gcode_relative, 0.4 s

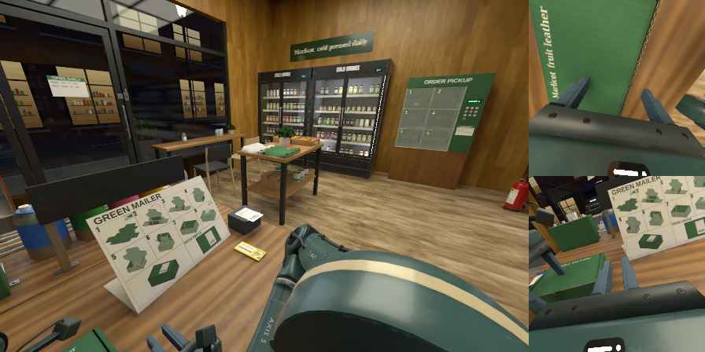R 398 -191 130, 100 -5 -8, -5 -100 -4, 18. L 451 -12 93, 4 0 -100, -100 1 -4, 92. Base. Head -57 20. Camera 79 -78 562, 51 -79 -33, -84 -54 0

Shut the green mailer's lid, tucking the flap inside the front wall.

T1 G91 G1 X9.7 Y-67.9 Z-5.7 A-12.1 B1.1 C-1.5 S18.0
T2 G91 G1 X3.7 Y5.5 Z26.5 A-0.2 B0.2 C4.1 S86.5
